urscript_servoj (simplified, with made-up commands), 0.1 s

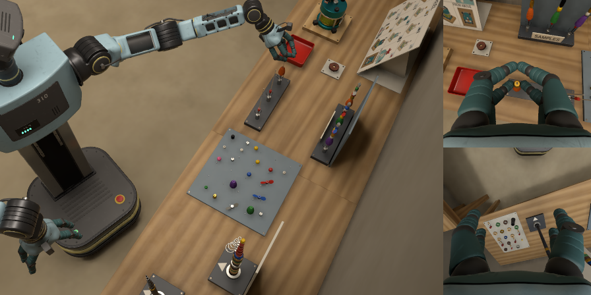R joints 129 33 -110 81 -59 98 134, 500 -172 1132, 0 0 -100, 0 100 0, 112, tips 19 -66 131, 19 66 131, -19 66 131, -19 -66 131. L joints 4 69 44 48 62 -67 61, 380 836 981, 62 34 -71, 49 -87 0, 0, tips 19 7 130, 19 -7 130, -19 -13 131, -19 13 131. Torso joints 660. Base. Camera 966 -86 2239, -32 34 -88, 66 75 5
right: servoj([2.2565, 0.5777, -1.9253, 1.4061, -1.0239, 1.7127, 2.3357])
right: rq_move(0)
right: set_thumb([0.019, -0.066, 0.131])
right: set_index([0.019, 0.066, 0.131])
right: set_middle([-0.019, 0.066, 0.131])
right: set_ring([-0.019, -0.066, 0.131])
left: servoj([0.0696, 1.2114, 0.7679, 0.8426, 1.0832, -1.1652, 1.0566])
left: rq_move(255)
left: set_thumb([0.019, 0.007, 0.130])
left: set_index([0.019, -0.007, 0.130])
left: set_middle([-0.019, -0.013, 0.131])
left: set_ring([-0.019, 0.013, 0.131])
set_torso([0.660])
set_base([0.000, 0.000, 0.0000])

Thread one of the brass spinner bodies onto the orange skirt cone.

right: servoj([2.2563, 0.5783, -1.9255, 1.4070, -1.0243, 1.7122, 2.3359])
left: servoj([0.0450, 1.1608, 0.7618, 0.8280, 1.0913, -1.1004, 1.0275])
left: rq_move(254)
left: set_thumb([0.019, 0.005, 0.129])
left: set_index([0.019, -0.004, 0.129])
left: set_middle([-0.019, -0.007, 0.129])
left: set_ring([-0.019, 0.006, 0.129])
set_base([0.000, 0.000, -0.0001])
